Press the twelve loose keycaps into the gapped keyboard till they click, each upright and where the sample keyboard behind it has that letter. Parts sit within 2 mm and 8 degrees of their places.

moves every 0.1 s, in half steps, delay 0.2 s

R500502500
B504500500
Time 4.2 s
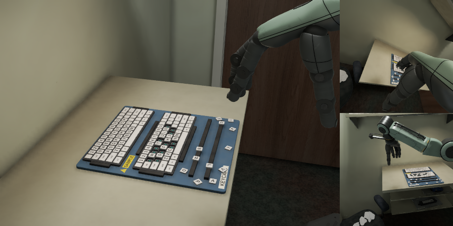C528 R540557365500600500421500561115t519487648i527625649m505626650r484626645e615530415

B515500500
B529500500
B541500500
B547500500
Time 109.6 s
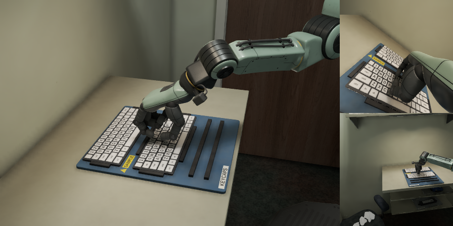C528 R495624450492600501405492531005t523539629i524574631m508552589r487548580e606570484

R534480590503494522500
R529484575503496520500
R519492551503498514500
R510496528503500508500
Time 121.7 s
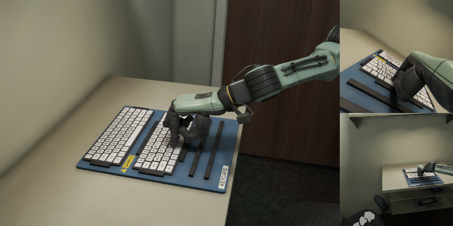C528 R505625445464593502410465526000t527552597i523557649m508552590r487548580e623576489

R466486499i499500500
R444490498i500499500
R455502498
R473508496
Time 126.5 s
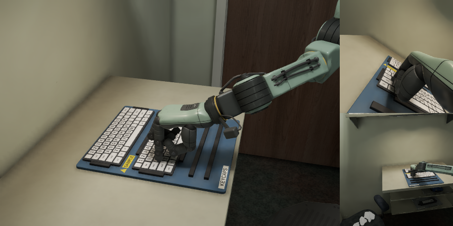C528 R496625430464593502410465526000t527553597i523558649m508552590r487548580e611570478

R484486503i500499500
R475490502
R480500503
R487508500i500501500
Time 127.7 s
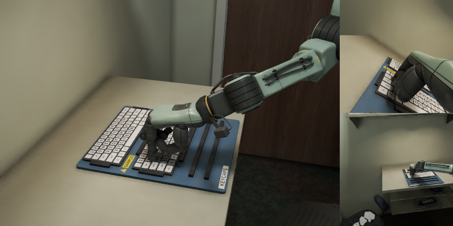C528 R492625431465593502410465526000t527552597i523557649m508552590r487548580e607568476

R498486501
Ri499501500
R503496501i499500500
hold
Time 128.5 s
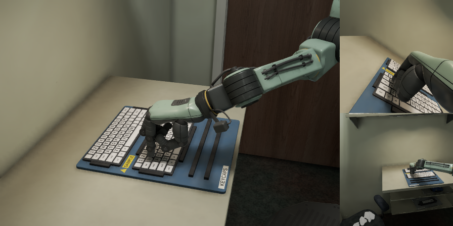C528 R492621431466594503409467526000t527552597i523558649m508552590r487548580e609570478

R569460542
R574464545
R574464545
R575466547
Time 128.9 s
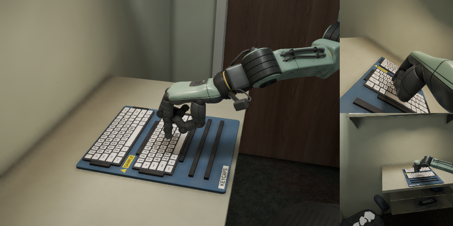C528 R504613439466594502409467526000t527553597i523557649m508552590r487548580e618574484

R575468547
R575472547
R575476547
R575480547
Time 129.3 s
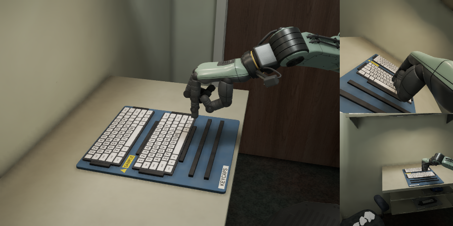C528 R520605449466594502409467526000t527553597i523557649m508552590r487548580e633578495

R572482545
R566486541
R558490535
R540494525
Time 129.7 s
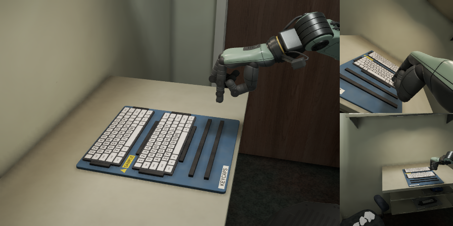C528 R536599459466594502409467526000t527553597i523557649m508552590r487548580e647579506

R522498514
R508502506
hold
hold
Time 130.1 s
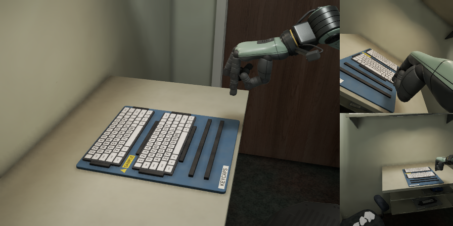C528 R544598464466594502409467526000t527553597i523557649m508552590r487548580e654578513

hold
hold
R502502499
R503502501
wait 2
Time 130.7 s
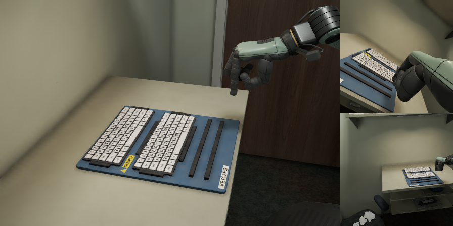C528 R544598464466594503409467526000t527553597i523557649m508552590r487548580e655578513

hold
Rt500501502i500504501
Rt499498521i499520505m499501513r500499506
Rt496478545i500539505m498514538r499501528
Rt494451548i502551501m497549555r497533559
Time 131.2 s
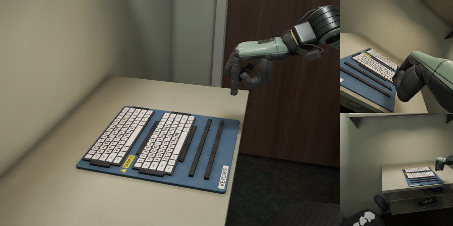C528 R545598464466594503409467526000t527553597i523558649m508552590r487548580e655578513

Rt494439529i505546497m498563545r497565558
Rt497458508m499551520r499566534
Rt499479498i503519495m500527502r500542507
Rt499492498m500515499r500520498
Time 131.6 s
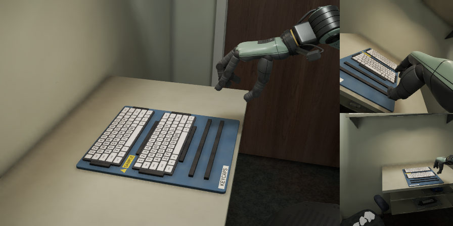C528 R545598464466594503409467526071t521510650i525607653m505594647r484576639e655578513

Rr500512499
Rr500508499
hold
hold
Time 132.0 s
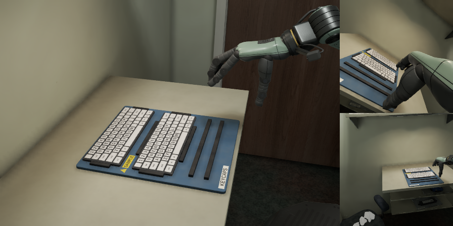C528 R545598464466594503409467526115t519488647i527620651m505625650r484624646e655578513

hold
hold
hold
hold
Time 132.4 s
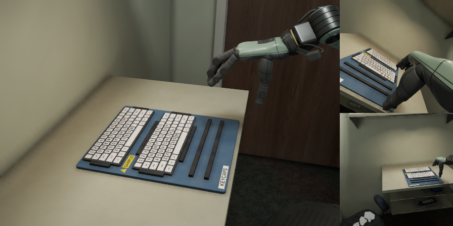C528 R545598464466594503409467526115t519487647i527620651m505626650r484626645e655578513

hold
hold
hold
hold
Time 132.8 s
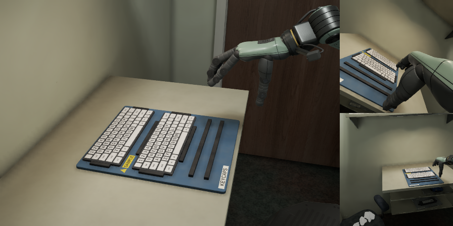C528 R545598464466594503409467526115t519487647i527620651m505626650r484626645e655578513

done
